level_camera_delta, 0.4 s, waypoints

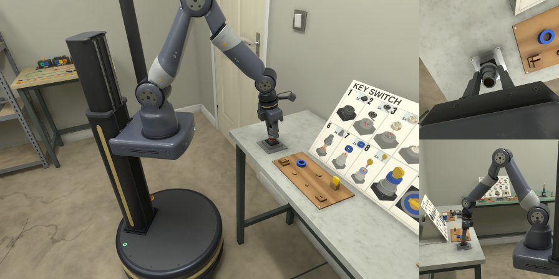R 215 551 870, 18 98 5, 28 0 -96, 40. Base. Camera 1417, -3 55 84, 100 6 0

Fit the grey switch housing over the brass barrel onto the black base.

R501508500500500500494
